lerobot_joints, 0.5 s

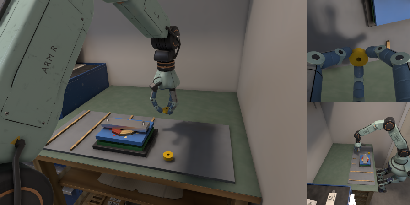R joints 12 23 90 3 57 -60, 499 -109 100, 1 0 -100, 68 73 1, 27, tips 0 -21 146, 18 11 146, -19 11 146. Torso joints 190. Base. Camera -138 -256 417, 87 27 -41, 28 -96 -4
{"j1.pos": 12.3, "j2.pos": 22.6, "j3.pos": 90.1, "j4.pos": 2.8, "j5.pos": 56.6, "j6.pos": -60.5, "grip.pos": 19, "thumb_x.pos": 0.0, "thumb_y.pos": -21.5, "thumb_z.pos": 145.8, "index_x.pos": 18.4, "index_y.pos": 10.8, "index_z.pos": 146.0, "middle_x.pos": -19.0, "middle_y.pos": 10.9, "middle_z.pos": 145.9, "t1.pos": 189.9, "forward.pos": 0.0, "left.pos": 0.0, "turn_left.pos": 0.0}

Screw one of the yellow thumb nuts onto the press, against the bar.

{"j1.pos": 10.4, "j2.pos": 13.0, "j3.pos": 99.3, "j4.pos": 2.6, "j5.pos": 57.4, "j6.pos": -111.1, "grip.pos": 8, "thumb_x.pos": 0.0, "thumb_y.pos": -11.9, "thumb_z.pos": 141.8, "index_x.pos": 6.9, "index_y.pos": 3.8, "index_z.pos": 140.0, "middle_x.pos": -6.5, "middle_y.pos": 3.9, "middle_z.pos": 139.9, "t1.pos": 189.8, "forward.pos": 0.1, "left.pos": 0.0, "turn_left.pos": 0.0}
